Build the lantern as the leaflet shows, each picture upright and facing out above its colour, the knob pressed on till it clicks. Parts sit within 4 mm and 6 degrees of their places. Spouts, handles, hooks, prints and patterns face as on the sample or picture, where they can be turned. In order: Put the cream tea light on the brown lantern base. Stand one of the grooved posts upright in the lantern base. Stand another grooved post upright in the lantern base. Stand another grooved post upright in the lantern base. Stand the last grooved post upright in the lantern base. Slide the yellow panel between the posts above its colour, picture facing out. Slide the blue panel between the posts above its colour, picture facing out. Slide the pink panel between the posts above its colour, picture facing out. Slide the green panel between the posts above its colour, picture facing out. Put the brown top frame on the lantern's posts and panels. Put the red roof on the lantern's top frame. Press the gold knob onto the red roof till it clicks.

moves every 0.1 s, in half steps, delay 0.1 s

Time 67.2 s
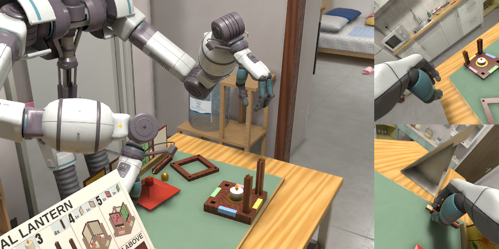C524 R454673482496600494450493413011t522540653i532572654m507571654e358600499 L549622568500600500421500561026t521465653i534419655m509419655e512640671

R502468500504500498500 L496486498503514490500
R505450506512502497500 L494480501505520488500t500501500
R513434513520502498500e501470494 L490474501507526483500
R522426522528502498500e511454491 L488474501508530481500
R533424533534502497500e521434488 L488474501508532479500
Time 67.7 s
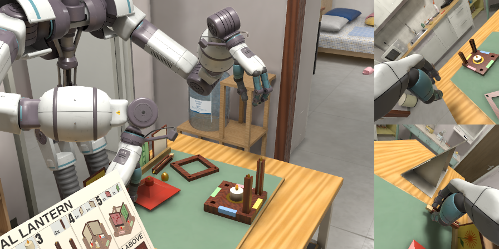C524 R456661484498600505449503414011t522540653i532572654m507571654e357596498 L548616568513599504433505574030t521467653i534417655m509417655e515637673

R540428543538502497500e529424487 L486476501508532481500
R547436552540502495500t503537485m500483492e535422491 L482478502508530481500
R551444558540502495500e540442497 L478478502508530479500
R554452564540502497500e542466500 L476478502508530479500
R556462567540502497500e547472504 L472482502510530481500
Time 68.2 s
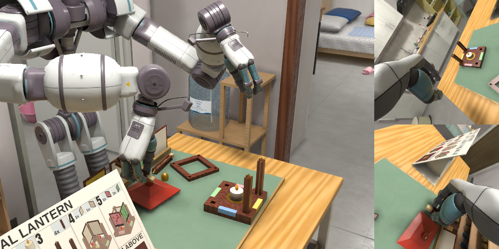C524 R468643499502592538448534421011t521540653i532572654m507571654e365578496 L544609569534594506459509591030t521467653i534417655m509417655e520631678

R558468567540504495500e547482504 L472486502510530481500
R560468569540504495500e545498506 L472482502508532479500
R559482573540502495500e549518508 L470492505510530479500
R561482573540502495500e547522510 L468490505510530479500
R561484573540502495500e547524514 L466492505508530479500
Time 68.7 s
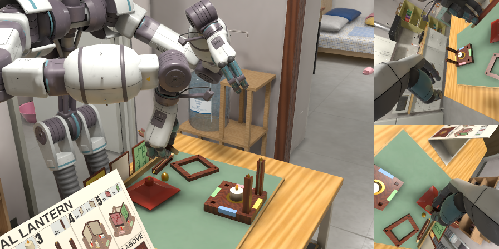C524 R483634520507573568449561440011t521540653i532572654m507571655e378576497 L537605570554584503488505599030t521467653i534417655m509417655e523627682

R561494575540504495500e548532516 L466496505508530479500
R561500575540504495500e548538516 L468498507510530479500
R559508573540504495500e546542518 L466500505510530479500
R552516566536502495500 L466502505508528479500
R543516554530502495500 L466498505508528479500
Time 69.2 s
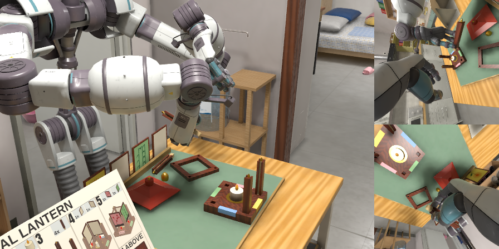C524 R499633541512544589450580467011t521540653i532572654m507571655e391585502 L528604571570571492516495599030t521467653i534417655m509417655e525624688

R529518538522502496500 L466502507510530479500
R516514523514502497500t502537485 L466504507510530477500
R507506509 L466506507508530477500
L464508507508530479500
L466508507508528479500
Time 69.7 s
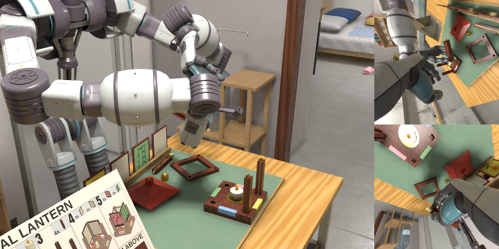C524 R505635548513531594452585479011t521540653i532572654m507572655e397592505 L519604572580556477540480590030t521467653i534417655m509417655e527621694

L470508507506526479500
L482506504505518488500
hold
hold
hold
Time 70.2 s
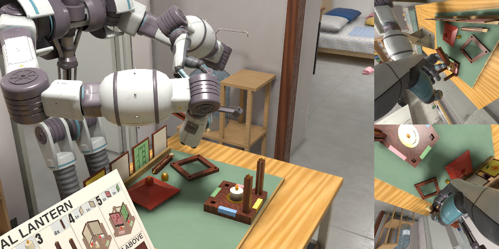C524 R505635549513531594452585479011t521540653i532572654m507572655e396592505 L514605572581547466550471581030t521467653i534417655m509417655e528620698

hold
hold
L486504503503512490500
L472510506504524480500
R500500502 L467514509506530475500
L469512509506530475500
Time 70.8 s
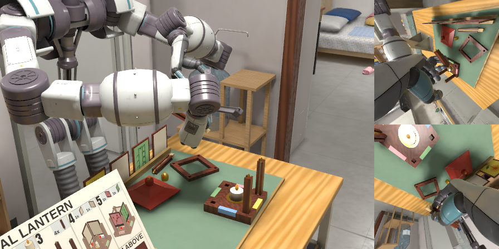C524 R505635548513531594452585479011t521540653i532572654m507572655e396592505 L511606572582542460555465576030t521467653i534417655m509417655e528619701

L469514509506530477500
L469516509506530477500
L470516507506530475500
L472516506504530476500
L472518506504530478500
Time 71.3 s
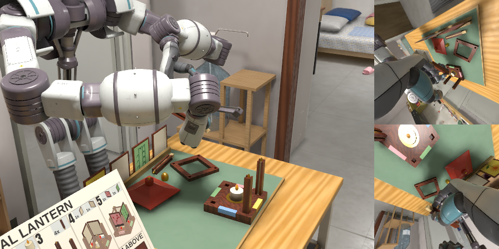C524 R505635549513531594452585479011t521540653i532572654m507572655e396592505 L502609574576526440563447557030t521467653i534417655m509417655e529617709

L471522509504530478500
L473522508502530478500
L475524508502530476500
L474524506502530476500
L476526506500530478500
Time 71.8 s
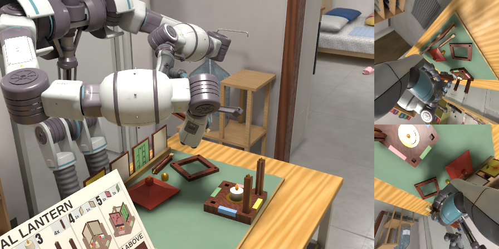C524 R505635549513531594452585479011t521540653i532572654m507572655e396592505 L494614575561513421562431537030t521467653i534417655m509417655e529614718

L480530506500530478500
L482532506500530476500
L486532503498530476500
L492534497498528480500
L497528488499524484500
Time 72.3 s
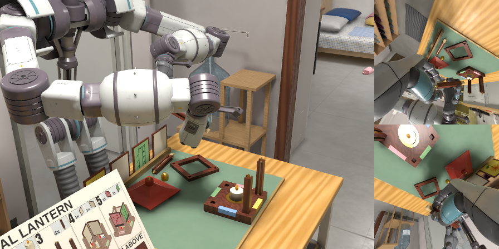C524 R505635549513531594452585479011t521540653i532572654m507572655e396592505 L487622575538501408553418521030t521467653i534417655m509417655e528611728

L500522482499518486500
L504512480499512492500
L502506482500506496500
L501502490
R500500500
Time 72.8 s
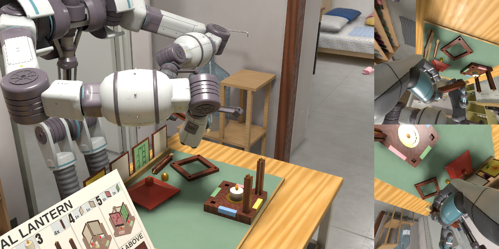C524 R505635549513531594452585479011t521540653i532572654m507572655e396592505 L487627571524497403547413514030t521467653i534417655m509417655e529609728

hold
hold
hold
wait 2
L501500494
L505500486498500502500
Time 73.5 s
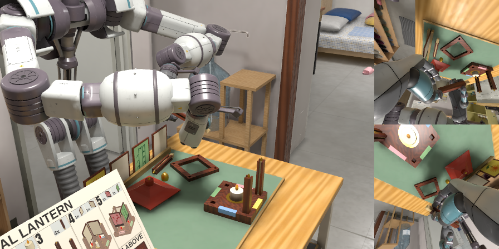C524 R505635549513531594452585479011t521540653i532572654m507572655e397592505 L487627570524497403547413514030t521467653i534417655m509417655e529609727

L508500473
L511500465498502502500
L509500463
L509500465
L506500475
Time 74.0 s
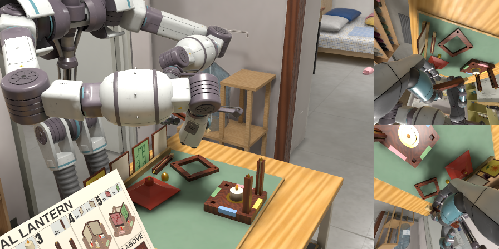C524 R505635549513531594452585479011t521540653i532572654m507572655e397592505 L489627562523496403548414515030t521467653i534417655m509417655e530610721

L503498486
L501498494
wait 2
Lt500498500i500502500m500502500
Lt500495500i500505500m500505500
Lt500495500
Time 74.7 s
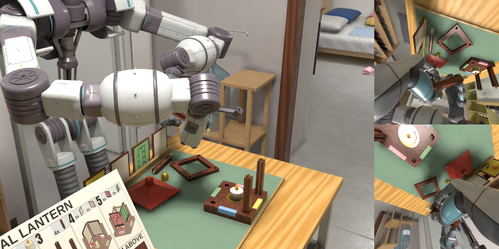C524 R505635549513531594452585479011t521540653i532572654m507572655e397592505 L490626559523496403548414515029t521466653i534417655m509417655e530610717

Lt500495500i500505500m500505500
Lt500496500i500505500m500505500
Lt500496500i500505500m500505500
Lt500501500i500505500m500505500
Lt501494498i499503499m500503498
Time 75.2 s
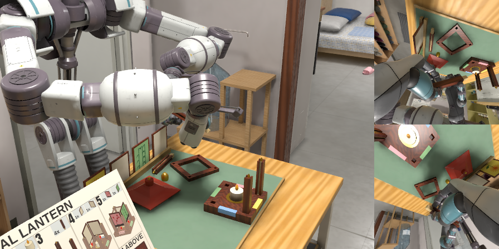C524 R505635549513531594452585479011t521540653i532572654m507572655e397592505 L490626559523496403548414515016t521461653i534424655m509424655e530610717

Rt502536485i498481492 Lt502479493i498509496m500509495
Lt504466487i497514494m499513493
L500500500t504464485i497516493m499516492
Li498517493
Lm499517492
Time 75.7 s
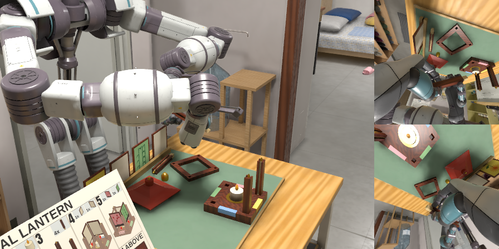C524 R505635549513531594452585479011t521540653i534571654m507571655e397592505 L490626559523496403548414515012t521458653i533426654m509426654e530610717

Li498517494
Lm498517492
Rt501528490i497486495m500487494
Rt500510497i499495498m500495498
Rt500499500i500501500m499500500
Rm500501500
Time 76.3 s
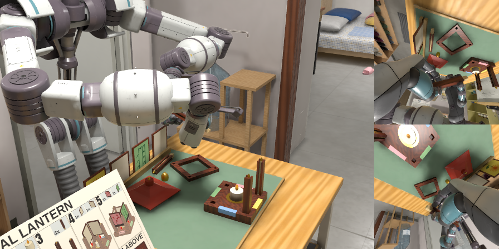C524 R505635549513531594452585479013t521538653i534572654m508572655e397592505 L490626559523496403548414515012t522458653i534426654m510426654e530610717

Ri500501500m500501500
Rt500500499i500501500m500501500
Rt500498500i500503500m500503500
Rt500495500i500508500m500509500
Ri500508500m501509499
Rt501498500m501506499
Rt501501500m501501500
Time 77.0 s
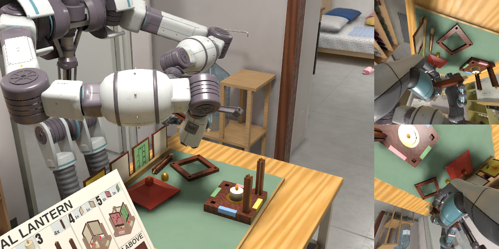C524 R505635549513531594452585479027t521533653i534580654m508580655e397592505 L490626559523496403548414515012t522458653i534426654m510426654e530610717

hold
hold
R499498494
R499494486
R496488476
R495480468498496498500t500501500i500499500
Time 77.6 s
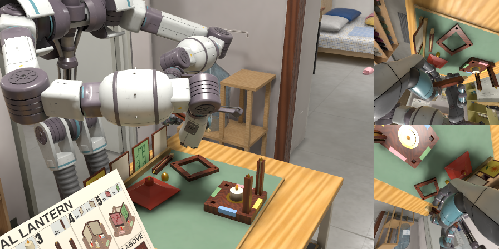C524 R505634547513531594452585479027t521534653i534582654m509582655e396592505 L490626559523496403548414515012t522458653i534426654m510426654e530610717

R495468466492492495500 L500494498500498502500
R493456468487486493500 L502486496499494506500
R492446475483480489500 L505476493497490512500
R492442481481478486500e499452492 L509470489496484518500
R488438483479476484500 L516464480494480523500
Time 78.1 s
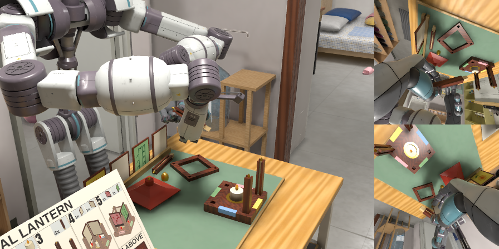C524 R503625539506538592459585468026t522535653i534581654m509582655e396585504 L491624558527496404552416518012t522458653i534426654m510426654e530611716

R484440477479474486500 L522464472494478527500
R484440473479474486500e487448493 L529468465492476529500
R481444470479474484500e479432490 L535476461492476527500
R477446468479476484500e473436490 L535484461492476527500
R475448468479476484500 L537490461494476527500
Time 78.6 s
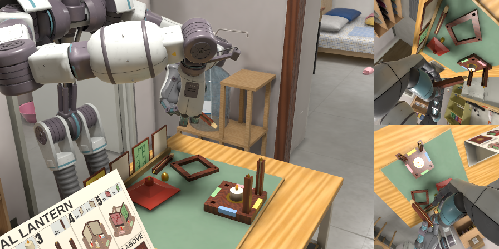C524 R498610532492556583483581444026t522535653i534581654m509582655e393570501 L498615551547500412565432535012t522458652i534426654m510426654e529618708

R475450466479474484500 L539498458492476527500
R473454464477474486500 L538504456492476529500
R473456462477476486500 L536510457492476529500
R473454462479476484500 L537512459492476527500
R468458461479474484500 L535520461494476527500
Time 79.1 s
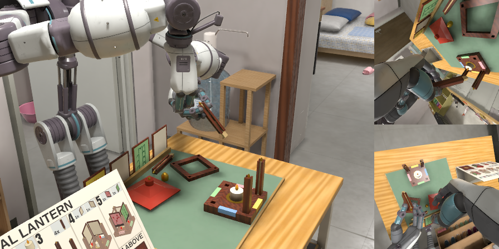C524 R491597521484573566509568427026t522535653i534581654m509582655e384560499 L510615540564510424571454554012t522458652i534426654m510426654e524628696

R468458461479474484500 L533524463494476527500
R468460461479476486500e449478492 L531530465492476527500
R466462461479476486500e445480495 L529536467492476527500
R466464461479474484500e443488495 L525542470494476527500
R464462457479474484500e439492495 L522540474494476525500
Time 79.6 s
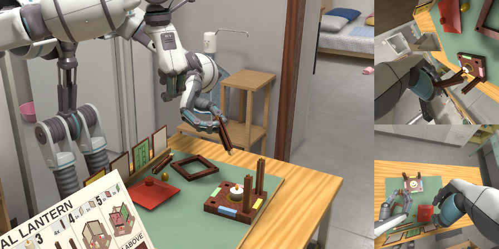C524 R482587510482587546536549421026t522535653i534581654m509582655e371555497 L520623531575524438566476571012t522458653i534426654m510426654e515640684

R462472457479476486500e439498495 L516552479494476527500
R464472457479476484500e436500498 L513550483492476527500
R464470455479476484500 L509544487492478523500
R462476455479476486500e434516500 L505540492496482518500
R462484455479476486500e434524500 L502532496497488514500
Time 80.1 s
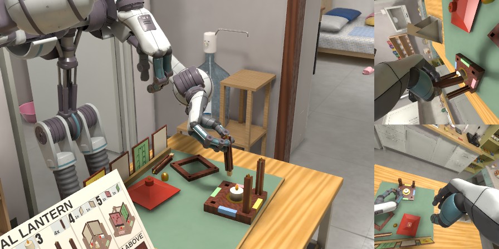C524 R473579497488597523561525425026t522535653i534581654m509582655e354554496 L525635526579540453553496585012t522458652i534426654m510426654e502652676

R462486457479476484500 L500518498499492508500
R467494463483478485500 L500508500498496502500
R471500468485482489500
R482502477489486493500
R491502487493492495500
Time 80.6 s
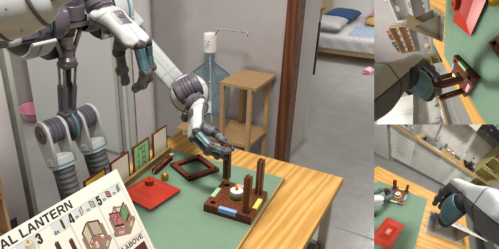C524 R464576485498600503577504437026t522535653i534581654m509582655e337559497 L525640525578545458547502588012t522458652i534426654m510426654e498657675

R495504494
hold
R500500500500500500500
hold
hold
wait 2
